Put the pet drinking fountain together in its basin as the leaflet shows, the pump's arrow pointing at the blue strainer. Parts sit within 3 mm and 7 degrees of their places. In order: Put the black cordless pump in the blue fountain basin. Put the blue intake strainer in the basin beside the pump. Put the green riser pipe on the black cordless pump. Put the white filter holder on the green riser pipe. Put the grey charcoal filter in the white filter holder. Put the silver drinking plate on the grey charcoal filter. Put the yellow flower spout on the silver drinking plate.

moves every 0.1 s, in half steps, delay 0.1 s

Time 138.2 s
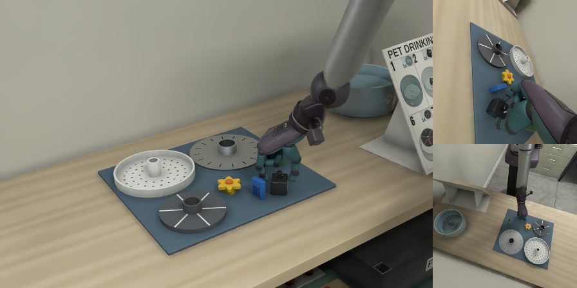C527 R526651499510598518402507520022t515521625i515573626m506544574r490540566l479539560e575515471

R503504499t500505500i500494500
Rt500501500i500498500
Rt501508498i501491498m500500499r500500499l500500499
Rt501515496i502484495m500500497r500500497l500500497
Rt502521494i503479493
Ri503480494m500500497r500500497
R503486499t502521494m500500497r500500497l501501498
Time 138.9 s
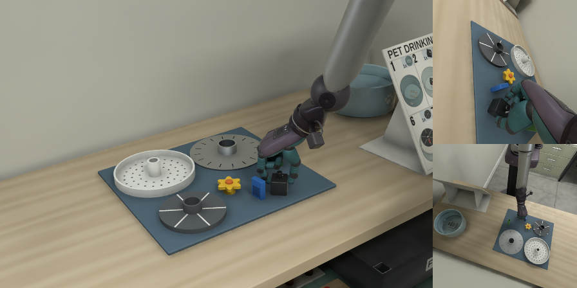C527 R526652499510598518402507519018t515523624i515569625m506544572r490540564l479539557e575516472

R503466499m500500497l501501498
R501436503500508500500m500500497r500500497l501501498
R502408505498518499500t501520495i502480494m500500497r500500497l500500498
R501388512500530500500
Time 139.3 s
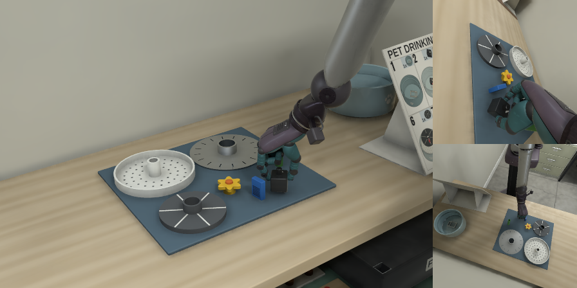C527 R526648499510598518402507520017t515524624i516569625m506544568r490540561l479540555e576513470

R504378520500540500500m500500497r500501497l500500498
R504380529500542500500
R504392538499538502500m500500497l500501498
R505416536499530502500
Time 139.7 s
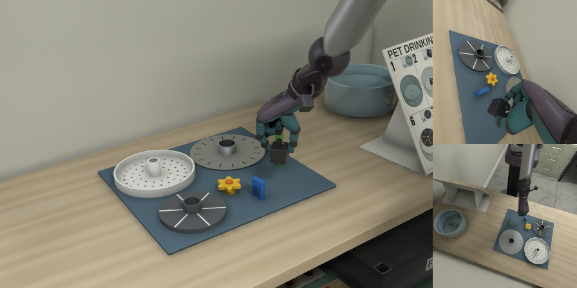C527 R526629502514598515408507540018t515524624i516569625m506544565r490540557l479540552e582499456

Rt502520495m500501498r500501499
R503474512
hold
Rr499502499
